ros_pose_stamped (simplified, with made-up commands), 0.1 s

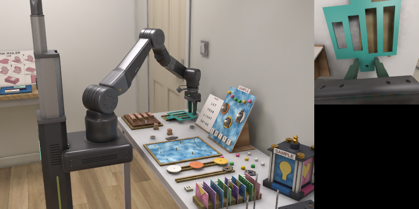R 651 281 30, 0 0 -100, -10 100 0, 40. Base. Camera -217 -1478 653, 33 90 -28, 94 -35 -1
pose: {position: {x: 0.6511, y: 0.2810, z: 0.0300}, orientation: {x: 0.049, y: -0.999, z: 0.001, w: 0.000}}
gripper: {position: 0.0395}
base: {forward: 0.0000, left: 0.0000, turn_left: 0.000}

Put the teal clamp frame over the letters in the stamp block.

pose: {position: {x: 0.6498, y: 0.2812, z: 0.0499}, orientation: {x: 0.054, y: -0.999, z: 0.001, w: 0.001}}
gripper: {position: 0.0295}
base: {forward: 0.0001, left: 0.0000, turn_left: 0.000}
